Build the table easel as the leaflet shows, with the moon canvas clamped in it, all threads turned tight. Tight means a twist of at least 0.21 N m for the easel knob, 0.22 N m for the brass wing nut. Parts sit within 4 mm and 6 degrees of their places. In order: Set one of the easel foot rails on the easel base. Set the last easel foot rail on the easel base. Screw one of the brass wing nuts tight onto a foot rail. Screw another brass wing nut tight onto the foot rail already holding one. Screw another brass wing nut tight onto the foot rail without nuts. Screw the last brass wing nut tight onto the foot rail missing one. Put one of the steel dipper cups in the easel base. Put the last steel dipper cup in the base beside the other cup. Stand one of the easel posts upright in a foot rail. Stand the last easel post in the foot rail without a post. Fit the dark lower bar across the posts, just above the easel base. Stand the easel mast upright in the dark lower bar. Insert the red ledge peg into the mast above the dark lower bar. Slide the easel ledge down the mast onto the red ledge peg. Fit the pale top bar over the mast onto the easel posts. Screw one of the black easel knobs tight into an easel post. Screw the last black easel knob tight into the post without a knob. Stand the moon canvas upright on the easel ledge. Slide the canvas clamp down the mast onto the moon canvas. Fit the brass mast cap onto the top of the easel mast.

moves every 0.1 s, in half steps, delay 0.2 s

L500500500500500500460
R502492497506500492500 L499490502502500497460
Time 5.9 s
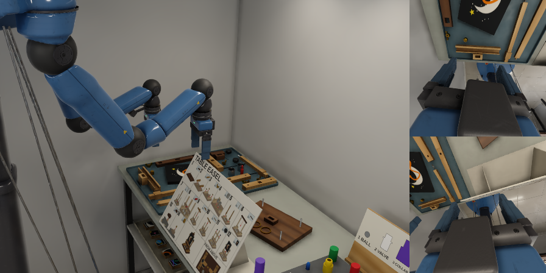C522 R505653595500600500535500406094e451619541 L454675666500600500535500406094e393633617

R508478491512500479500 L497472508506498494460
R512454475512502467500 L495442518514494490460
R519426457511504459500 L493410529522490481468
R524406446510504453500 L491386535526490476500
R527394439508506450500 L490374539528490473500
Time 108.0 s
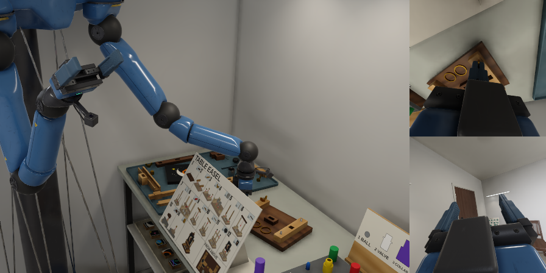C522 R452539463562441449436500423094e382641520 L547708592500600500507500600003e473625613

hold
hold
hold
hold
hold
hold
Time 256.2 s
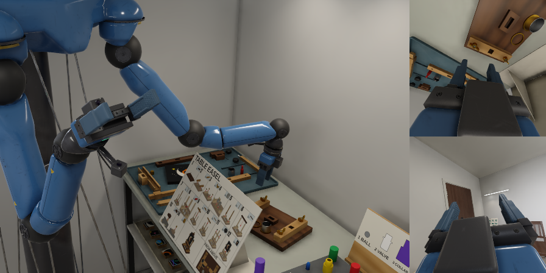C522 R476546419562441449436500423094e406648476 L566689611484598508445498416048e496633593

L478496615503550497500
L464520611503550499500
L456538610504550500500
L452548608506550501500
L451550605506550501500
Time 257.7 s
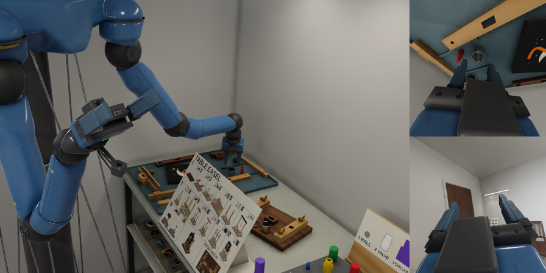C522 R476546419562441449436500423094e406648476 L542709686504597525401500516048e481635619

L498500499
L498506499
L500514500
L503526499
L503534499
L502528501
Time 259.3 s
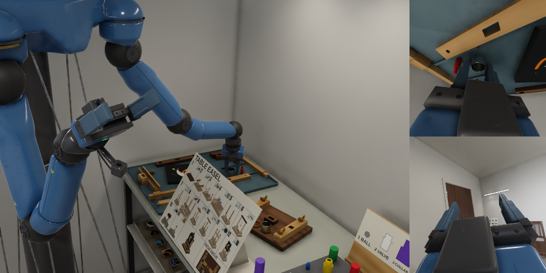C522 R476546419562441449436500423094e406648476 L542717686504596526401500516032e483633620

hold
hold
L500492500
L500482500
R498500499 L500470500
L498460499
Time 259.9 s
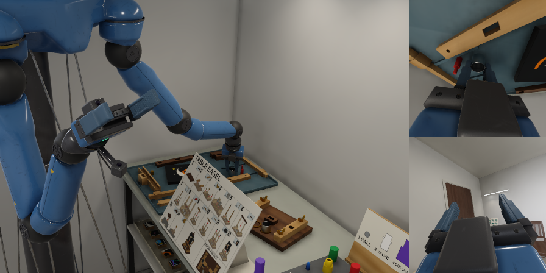C522 R476546419562441449436500423094e406648476 L542716686504596526401500516031e483633620

L498454499
L500452500
L500460500
L500470500
L500484500
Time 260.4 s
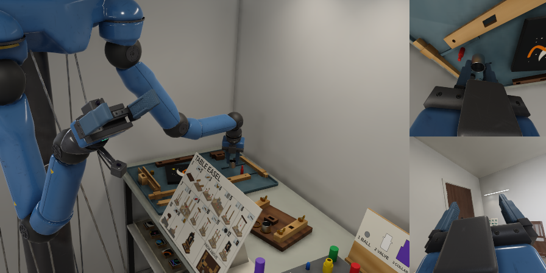C522 R476546418562441449436500423094e405648476 L542705686504596526401500516031e481636618

hold
hold
R500498500 L500498500
R500488500e500490500 L500488500e500490500
R500474500e500474500 L500474500e500474500
R498460499e501462498 L499460502e500462500
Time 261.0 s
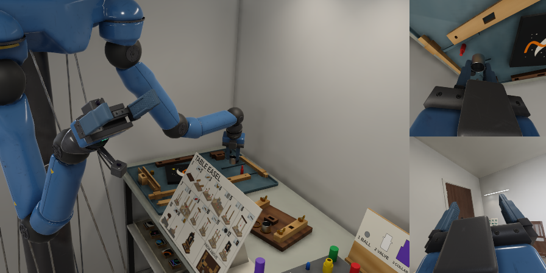C522 R476546419562441449436500423094e406648476 L542701686504596526401500516031e480636618

R498450499e507456494 L497450501e500460500
R497450501e507456494 L498450499e500460500
R499458502e501460498 L500458500e500460500
R500466500e496462505 L500466500e502460501
R500480500e487470510 L500478500e502464501
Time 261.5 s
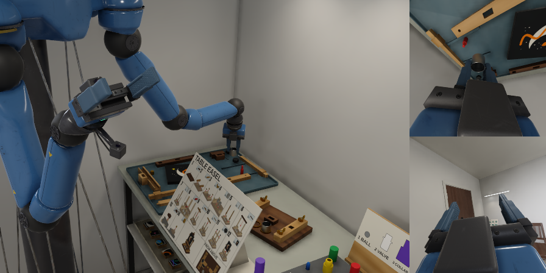C522 R476535419562441449436500423094e407638474 L542690686504596526401500516031e480627617

hold
R500500500
hold
hold
hold
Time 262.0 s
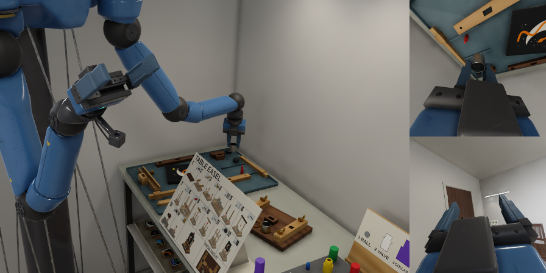C522 R476531419562441449436500423094e405632476 L542686686504596526401500516031e480620618

R498498499 L506500487500498500500
L511500470500494500500
L522502444498488499500
L533504421498484499500
L540504400499480502500
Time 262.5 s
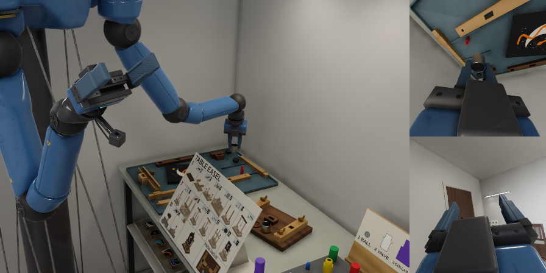C522 R476530419562441449436500423094e406632476 L543686684504596526401500515031e480621616

L544506390499478502500
L546506387498478499500
L541508387498478499500
L534512388498478499500
L526516387498480499500
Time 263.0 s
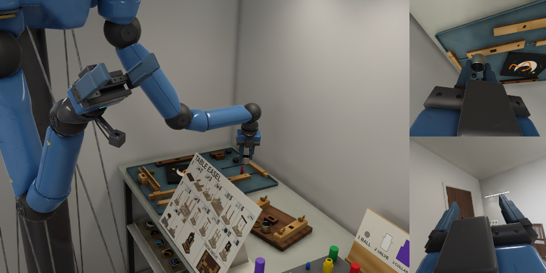C522 R476531418562441449436500423094e406632476 L555687655499597525400500495031e484623605

L511524385500480500500
L501530384500480500500
L494534384498480499500
L492534385498482499500
L492536385500482500500
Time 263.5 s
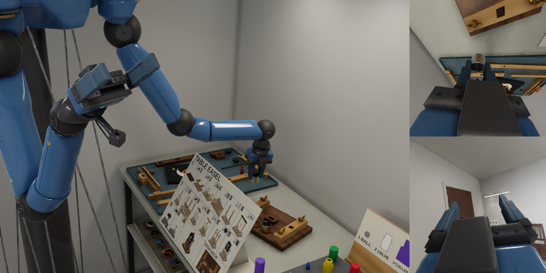C522 R476530419562441449436500423094e406632476 L560692627494597525403500477031e486624593

L493536388500480500500
L494532395500482500500
L493528407500486500500
L494526434500490500500
L498524460500492500500
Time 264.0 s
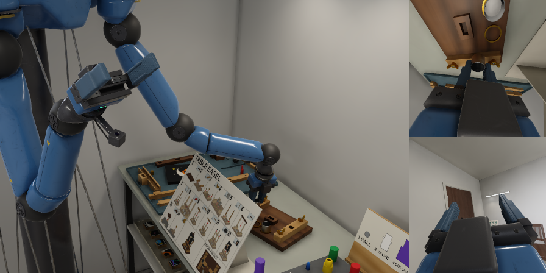C522 R476530418562441449436500423094e406632476 L558703592489597524409500459031e487624582

L499520482
L502516496
L499508502
L499502502
hold
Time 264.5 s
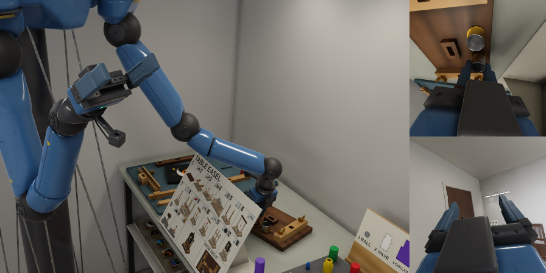C522 R476530418562441449436500423094e406632476 L557709582488596524412500453031e492621577

hold
hold
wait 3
L500500500498500499500
L500502500
L500506500
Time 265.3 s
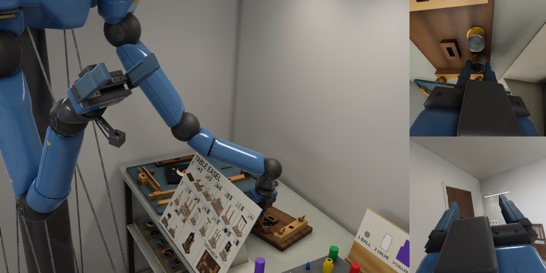C522 R476530418562441449436500423094e406632476 L557710582488596523412500453031e492621577

L500508500
L500510500
L500510500
L500510500
L500506500
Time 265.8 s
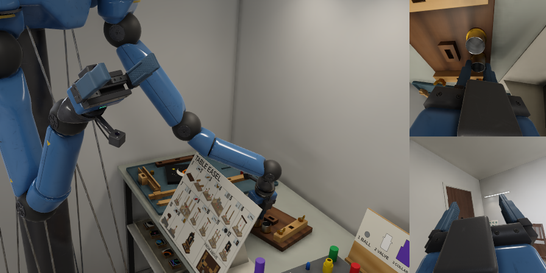C522 R476530418562441449436500423094e406632476 L557712582488597523412500453031e493620578

hold
L497504501
hold
hold
L500500500500500500500
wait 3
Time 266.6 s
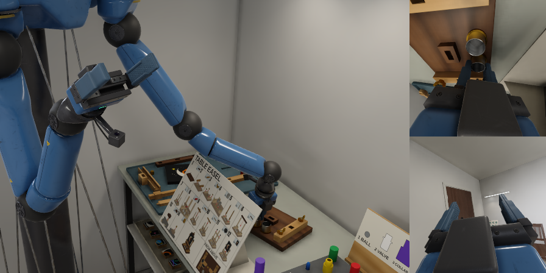C522 R475530418562441449436500423094e406632476 L558713582489597523412501453031e493620577

L500500500500500500510
hold
hold
hold
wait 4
L500496500
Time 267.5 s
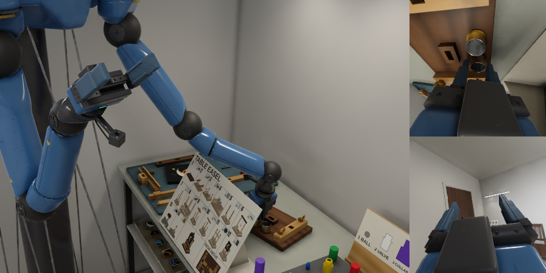C522 R476530418562441449436500423094e406632476 L558713582489597523412501453041e493620577

L498488499
L496478498499498502500
L495466502497494501500
L486464518497486503500
L464470541493470506500
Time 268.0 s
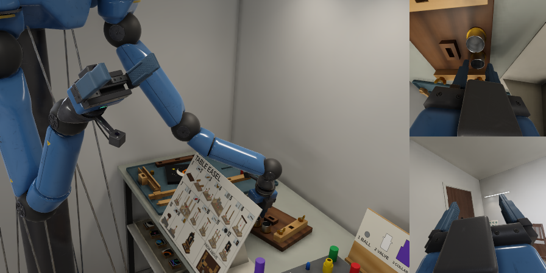C522 R476530418562441449436500423094e406632476 L557709582488597522412500452041e492621578

L446476564491452509500
L428476584491440516500
L419474593491432520500
L419472595495430522500
L419472595501432522500
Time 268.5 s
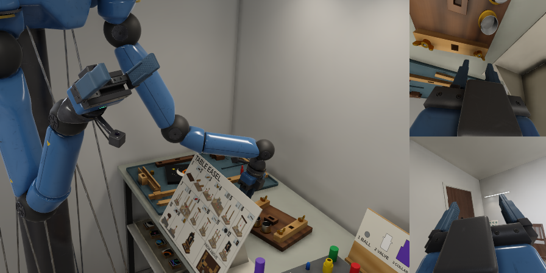C522 R476530418562441449437500423094e406632476 L544701598473596507439488422041e483626586

L421472594505434519500
L419478589509438515500
L413490578516444509500
L403504562516452507500
L390518541514460508500
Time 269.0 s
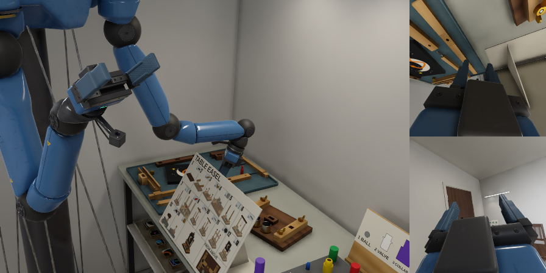C522 R476530419562441449436500423094e406632476 L524695621460591488493484402041e474629597

L381530526512468512500
L377536516509472519500
L379538512505474524500
L384536510501478527500
L400532508499482526500
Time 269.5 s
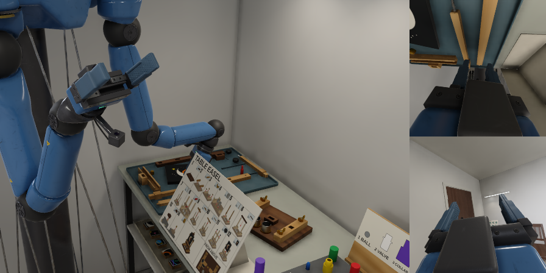C522 R475530418562441449436500423094e406632476 L490701632455587482534498406041e456634594

L430526506494486524500
L459522504490492522500
L482520501487498520500
L494514499486502516500
L500504500492502508500
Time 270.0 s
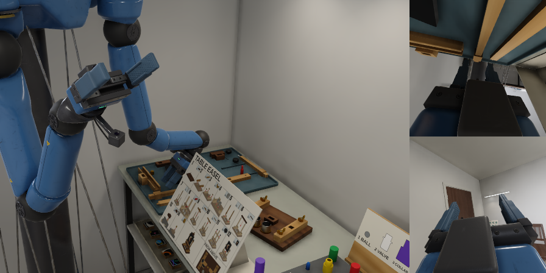C522 R475530418562441449436500423094e406632476 L470709633440574470547502412041e454634596

L500500500497500501500
hold
hold
hold
hold
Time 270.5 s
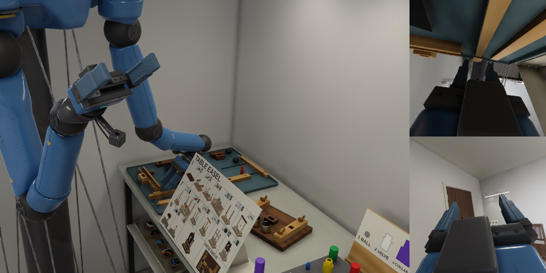C522 R476530418562441449436500423094e406632476 L469710633436569466546500411041e458633601

L500508500
L500518500
L500528500
L502536501
L502530501
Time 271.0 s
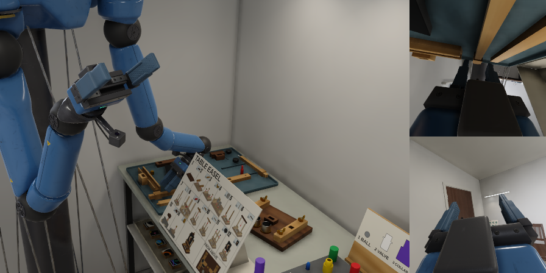C522 R476530418562441449436500423094e406632476 L469713633436569466546500411041e459633602

L500520500
L500510500
hold
hold
hold
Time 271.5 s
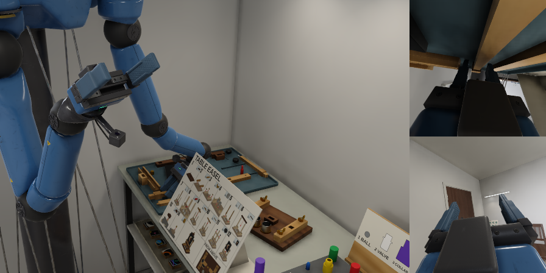C522 R476530419562441449436500423094e406632476 L469719633436569466546500411041e463631606

L500500500500500500460
hold
hold
hold
hold
hold
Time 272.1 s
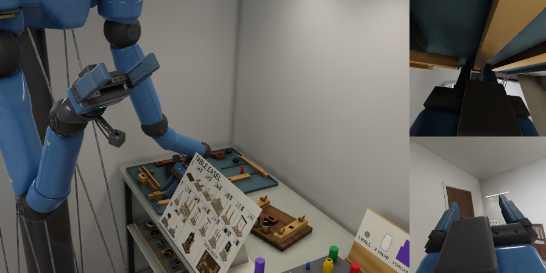C522 R476530419562441449436500423094e406632476 L469719633436569466546500411024e463631606

L500494500
L499484502
L503470499502500496500
L511458496503500493500
L529456489503504484500
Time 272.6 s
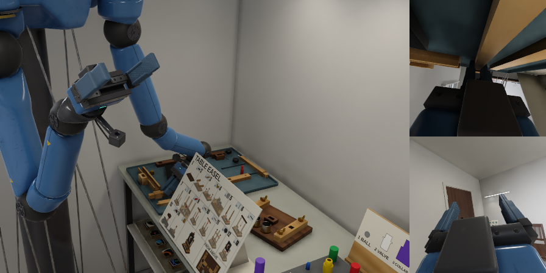C522 R476530419562441449436500423094e406632476 L469717633436569467546500411015e462631605

L558462477500510470500
L587466466495514461500
L610466459490518454500
L623464454483522453500
L625460450479524458500
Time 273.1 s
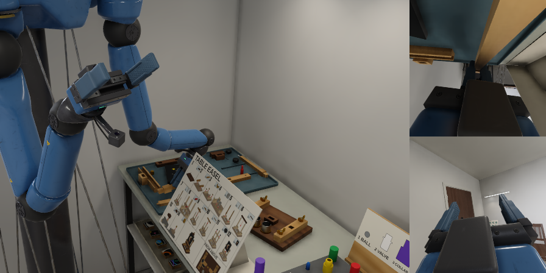C522 R475530418562441449436500423094e406632476 L482707629451582471539491408015e454634595

L625458450478524462500
L625456450476522465500
L624456447477522468500
L622458447479522469500
L621464444483524464500
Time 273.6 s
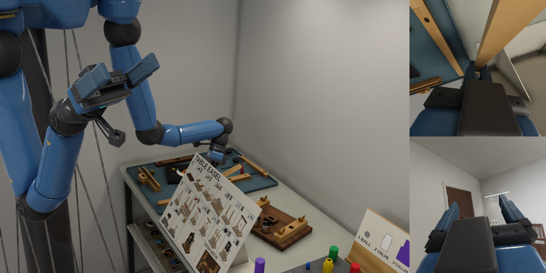C522 R476530419562441449436500423094e406632476 L515695615477590463510464407015e461633595

L623474439487524455500
L620488431491526446500
L617500423492528440500
L617506418495528437500
L617508418500526435500
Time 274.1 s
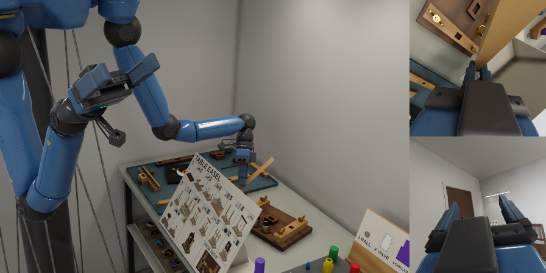C522 R476530419562441449436500423094e406632476 L545688601497589454476455414015e474629596

L613506421502526435500
L607506425505524439500
L588508438506518448500
L562512458505510463500
L534516478503506477500
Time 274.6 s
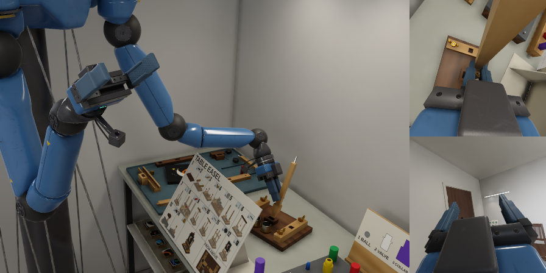C522 R476530418562441449436500423094e406632476 L576689578534579449434481427015e481627591

L512518492
L502514501
hold
hold
L500500500
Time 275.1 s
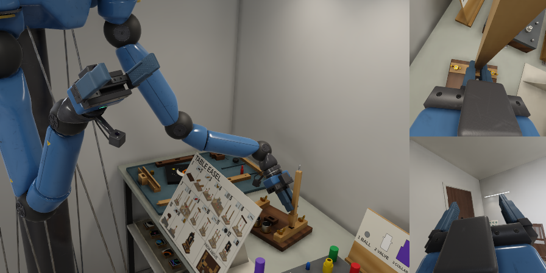C522 R476530418562441449436500423094e406632476 L588693570548570448426500433015e485625590

hold
L500500500
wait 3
L499500502
L499502502
L499504502
L499506502
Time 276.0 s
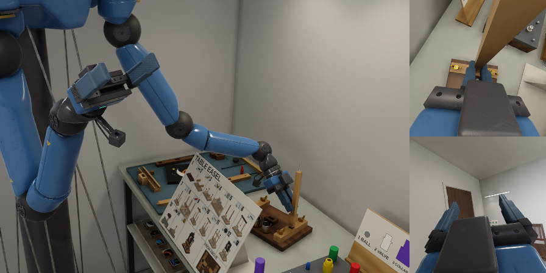C522 R476530418562441449436500423094e406632476 L588694570548571448426500432015e486624590

L500508500
L500508500
L500508500
L500512500
L500518500
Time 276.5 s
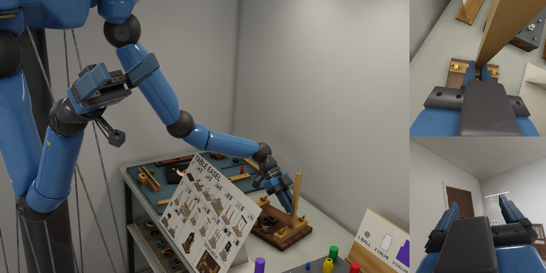C522 R475530419562441449436500423094e406632476 L588695570548570448426500432015e487624590

L503516499
L503510499
L500506500
L500506500
L500508500
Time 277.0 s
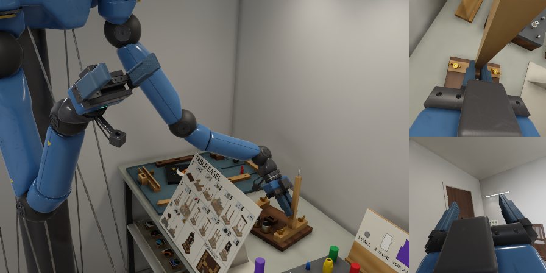C522 R476531419563441449436500423094e406632476 L588699570547571448426499432015e489623591

L500510500
L500510500
hold
hold
hold
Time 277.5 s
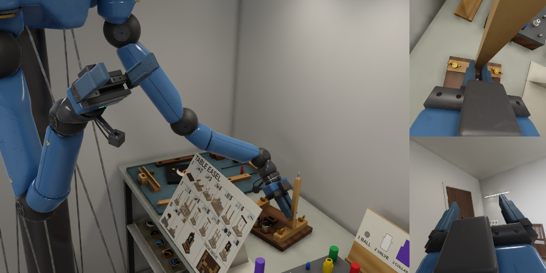C522 R475530418562441449436500423094e406632476 L588700570548570448426500433015e490622591

hold
L502502501500500500500
hold
hold
hold
L502502501500500500525
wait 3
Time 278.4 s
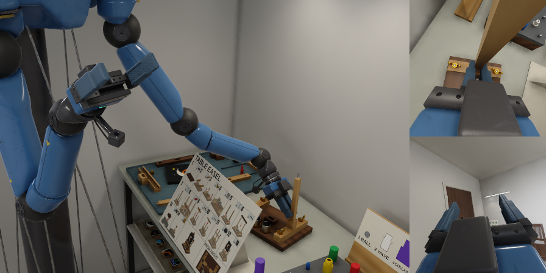C522 R475530418562441449436500423094e406632476 L588700570548570447426500432015e490622591

hold
hold
L496496500
L490492507502500501500
L485484513
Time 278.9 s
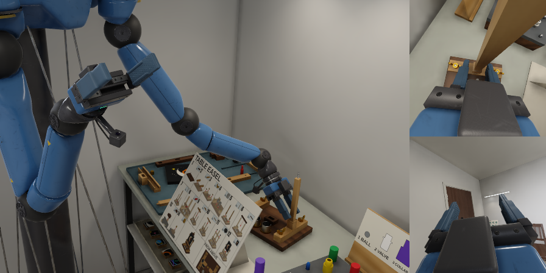C522 R476530419562441449436500423094e406632476 L589701571548570447426500432040e491622591

L481468522
L480450526497498501500
L490432522496494505500
L502416516494490508500
L509394515491488511500
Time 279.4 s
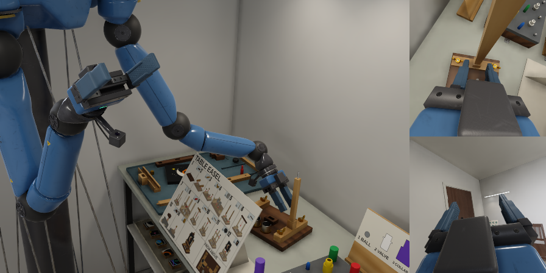C522 R476530418562441449436500423094e406632476 L585695574548571448426500432040e482626591

L512380516488486512500
L516374518488486512500
L516372518488486512500
L514372517487484514500
L516372518486482516500
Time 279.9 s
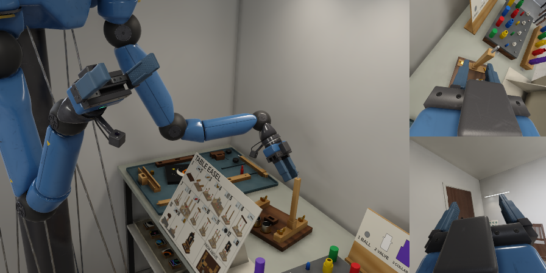C522 R476530418562441449436500423094e406632476 L586668579547571448435488425040e481627593

L519374521485480520500
L523376528481476522500
L527378534478472525500
L528380536477468527500
L530380537476466529500
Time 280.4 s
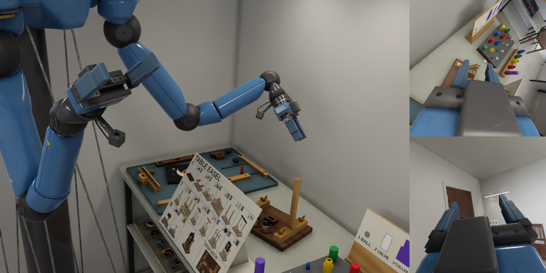C522 R476530418562441449436500423094e406632476 L591629586545571447455466417040e494618598

L530380537476466529500
L528380536476466531500
L528380536476466531500
L530380537478466530500
L528384536478468530500
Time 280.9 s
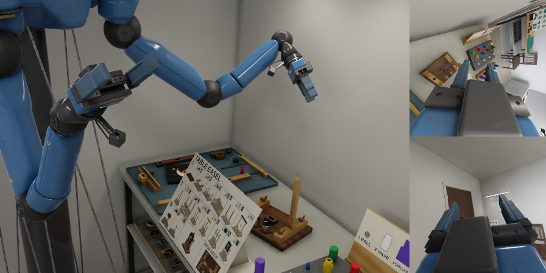C522 R476530419562441449436500423094e406632476 L599596596543571444495440420040e512599607

L525392533479470528500
L522408529483474523500
L515436520489482515500
L509464510494490508500
L503484503
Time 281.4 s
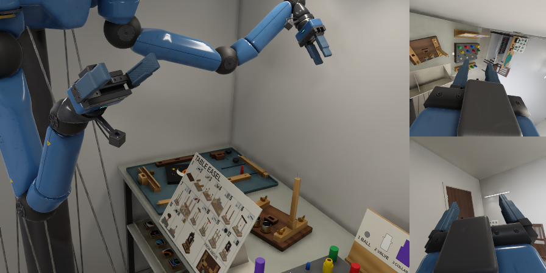C522 R476530419562441449436500423094e406632476 L607566606540571442534430437040e523571616

L502496501500498500500
hold
hold
B499501500
B494504500
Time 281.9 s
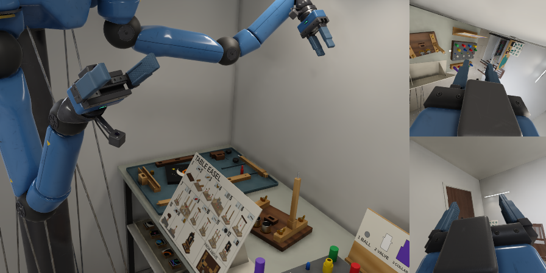C522 R476530418562441449436500423094e406632476 L608561607540571442540430441040e524566617

B486508500
B477513500
B470518500
B465522500
B461523501
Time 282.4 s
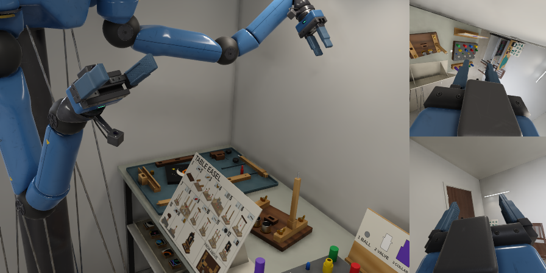C522 R474531422563441448436500423094e403632481 L606561611540572443540430440040e521566622

B459524501
B460524500
B462524500
L501500494 B465521500
B469518500
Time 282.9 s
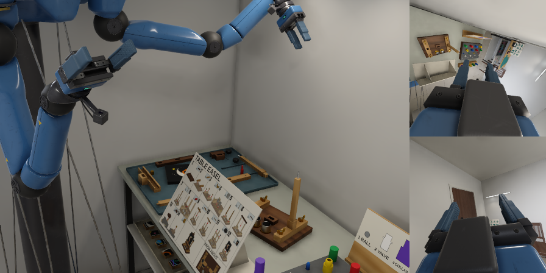C522 R461530447562441449437500423094e391632504 L593561636540571442540430441040e509566645

B475515500
B482511501
B490506500
hold
hold
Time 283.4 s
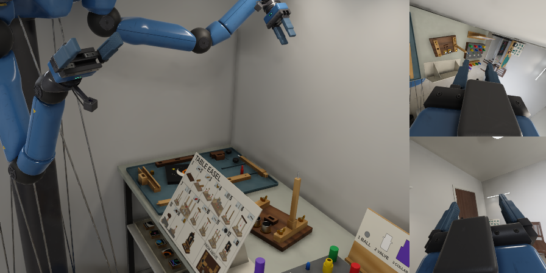C522 R452530464562441449437500423094e382632520 L584561653540571442540430441040e501566661

hold
hold
hold
hold
hold
